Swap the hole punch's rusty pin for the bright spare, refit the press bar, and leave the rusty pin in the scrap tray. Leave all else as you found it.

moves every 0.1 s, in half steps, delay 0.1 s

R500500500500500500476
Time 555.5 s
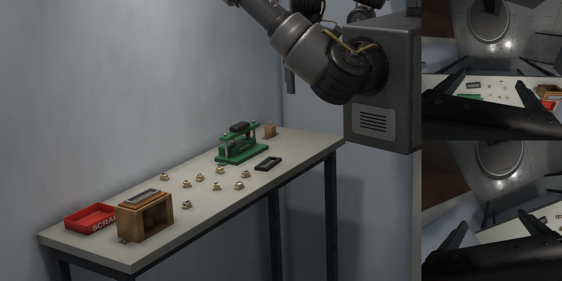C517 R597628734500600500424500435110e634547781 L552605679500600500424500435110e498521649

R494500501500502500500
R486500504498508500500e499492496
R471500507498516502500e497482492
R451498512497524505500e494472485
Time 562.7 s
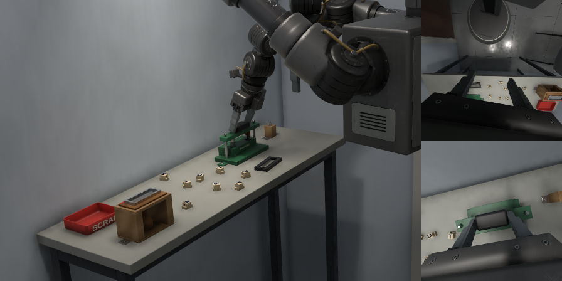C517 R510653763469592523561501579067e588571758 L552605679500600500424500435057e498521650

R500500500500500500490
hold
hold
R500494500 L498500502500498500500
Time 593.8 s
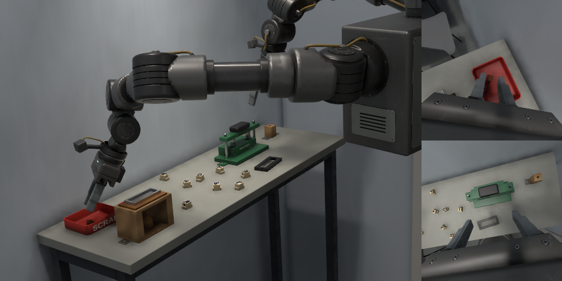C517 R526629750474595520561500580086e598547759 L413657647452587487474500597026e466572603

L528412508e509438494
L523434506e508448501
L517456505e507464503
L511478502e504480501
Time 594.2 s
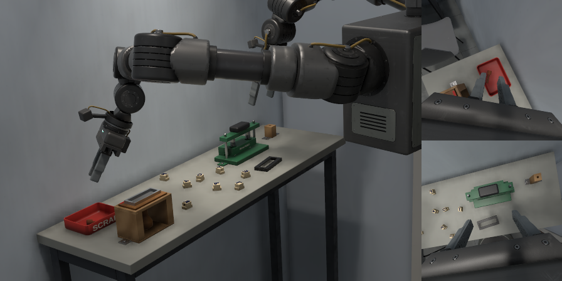C517 R526629750474595520561500580086e598546760 L418641648452587487474500597026e468562603

L504490501
hold
hold
hold
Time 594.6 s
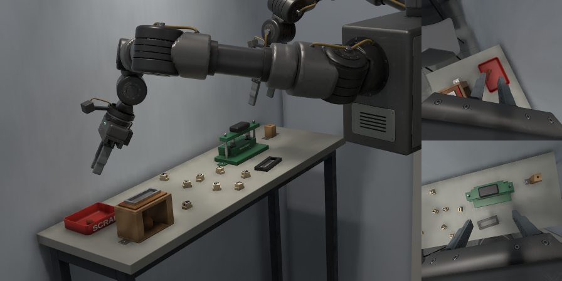C517 R526629750474595520561500580086e598546759 L419639648452587487474500597026e468561603

hold
hold
hold
hold
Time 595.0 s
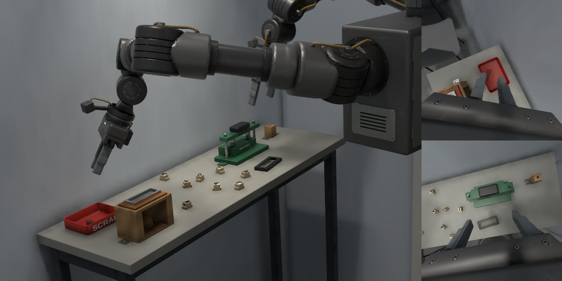C517 R526629750474595520561500580086e598546759 L419639648452587487474500597026e468561603

hold
hold
hold
hold
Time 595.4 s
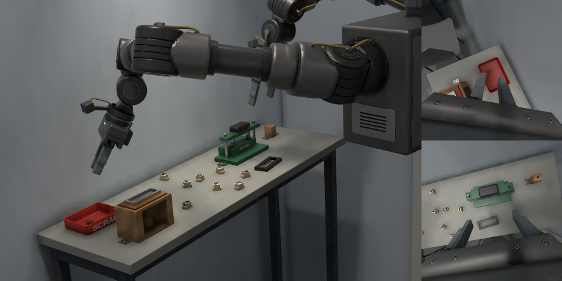C517 R526629750474595520561500580086e598546759 L419639648452587487474500597026e468561603

done
